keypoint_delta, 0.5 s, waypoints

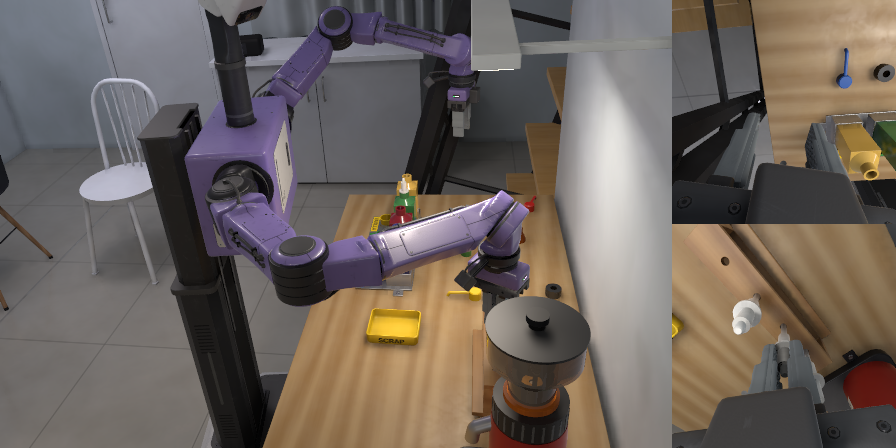R 218 747 879, 0 100 0, 77 0 -64, 12. L 277 673 1587, 0 100 0, -44 0 -90, 46. Base. Camera 905, -5 51 86, 100 10 0

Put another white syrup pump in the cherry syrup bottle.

R499450500504501497498501503 L500500500 B500500500
